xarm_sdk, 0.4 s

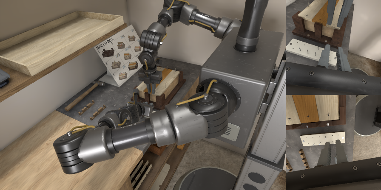R 443 -23 945, 0 -2 -100, -99 -17 0, 14. L 422 44 911, 15 -86 -48, -99 -17 0, 18. Base. Camera -36 672 1589, 48 -62 -62, -83 -56 -9
right.set_servo_cartesian([442.6, -22.8, 945.3, 179.9, -0.9, -80.4])
right.set_gripper_position(105)
left.set_servo_cartesian([421.5, 43.5, 910.9, -179.6, -61.3, -80.5])
left.set_gripper_position(138)
base.move(0.0, 0.0, 0.0)

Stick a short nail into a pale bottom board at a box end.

right.set_servo_cartesian([449.0, 21.9, 895.6, 180.1, -0.7, -80.4])
left.set_servo_cartesian([419.4, 101.0, 911.6, -179.8, -61.3, -80.5])
